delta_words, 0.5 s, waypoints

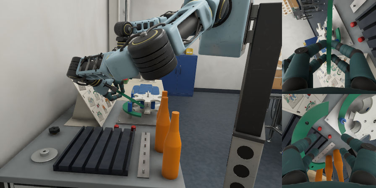R -80 195 938, 0 100 0, 77 0 63, 50, tips 19 -33 131, 19 33 131, -19 33 131, -19 -33 131. L -88 230 794, 50 52 69, -46 84 -30, 3, tips 18 10 130, 19 -9 131, -19 -10 130, -19 10 130. Base. Camera 426, 1 29 96, 100 -4 0

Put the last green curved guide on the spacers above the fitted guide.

R right 0 tipaway 0 open 1t500500500i500499500m500500500r500499500 L right 54 down 5 away 53 tipaway 15 ccw 14 tipright 15 close 3t501477487i500538472m500535474r500465475 B500500500
